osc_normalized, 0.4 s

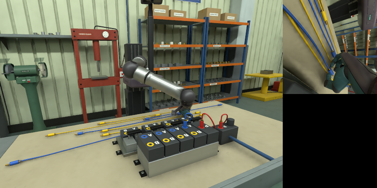R 481 156 821, 0 56 -83, -100 0 0, 10, tips 17 29 107, 17 65 108, 6 43 74, -10 40 66, -21 39 59. Base. Camera 1193 -436 1212, -90 35 -25, 37 93 -3

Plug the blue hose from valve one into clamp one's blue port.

[0.000, 0.000, 0.000, 0.000, 0.000, 0.000, 0.92, 0.004, 0.025, -0.001, 0.007, -0.028, 0.000, 0.000, 0.000, 0.000, 0.000, 0.000, 0.000, 0.000, 0.000, 0.000, 0.000, 0.000, 0.000]
